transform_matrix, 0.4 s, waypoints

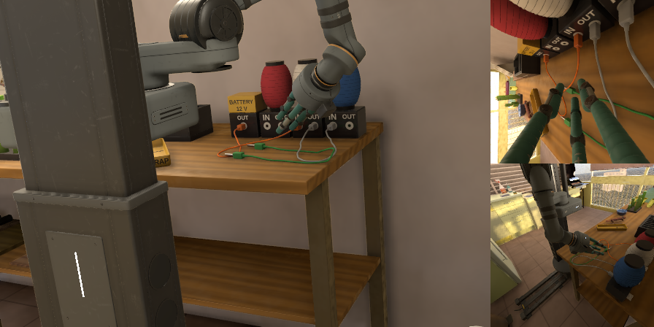R 536 -87 850, 39 70 -60, 62 -68 -40, 33. Base. Camera -817 -718 1127, 85 48 -24, 47 -88 -10
matrix: 0.682 0.619 0.389 0.536 0.215 -0.678 0.703 -0.087 0.699 -0.396 -0.595 0.850; gripper: 0.033
base: 0.000 0.000 0.000

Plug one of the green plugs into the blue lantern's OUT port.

matrix: 0.621 0.760 0.192 0.512 0.389 -0.511 0.767 -0.065 0.681 -0.401 -0.613 0.832
